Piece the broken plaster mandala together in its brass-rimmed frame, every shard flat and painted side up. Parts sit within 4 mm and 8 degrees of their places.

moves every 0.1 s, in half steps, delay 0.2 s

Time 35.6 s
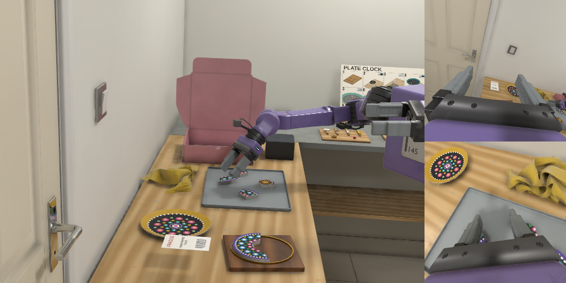C517 R518671740440572465450500586060e632624778 L584578563401507511511488599094e719589537

R491522566499502502500
R495524547499502502500
R496518528
hold
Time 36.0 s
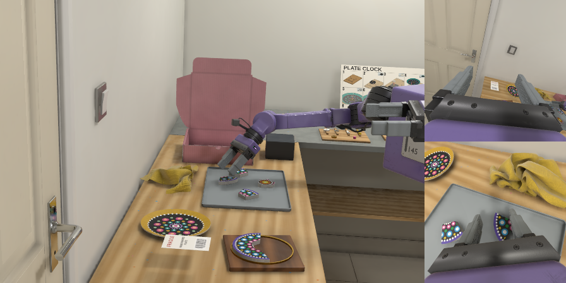C517 R516675755438570464451500587060e633627777 L584578563401507511511488599094e719589537

hold
hold
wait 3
R500514500
R502528500
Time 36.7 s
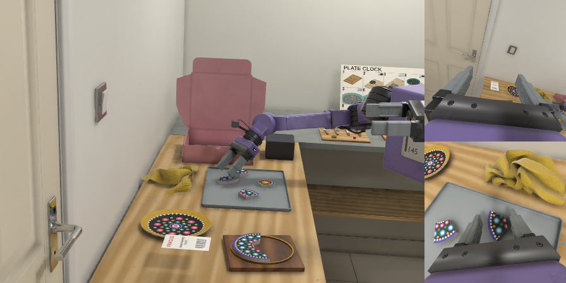C517 R516677757437570465451500587060e633628777 L584578563401507511511488599094e719589537

R502536500
R500532500
R500520500
R500510500
